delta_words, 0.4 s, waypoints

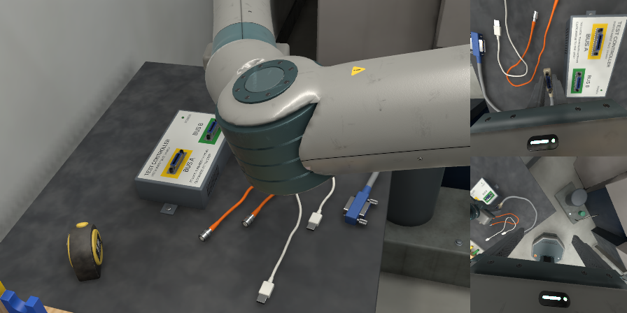R 271 235 852, 0 100 0, 88 0 47, 128. L -16 563 705, 0 100 0, -99 0 16, 17. Camera 622, -5 65 75, 100 8 0

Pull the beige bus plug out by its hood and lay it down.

R right 0 tipaway 0 L right 2 down 33 near 1 ccw 1 close 17
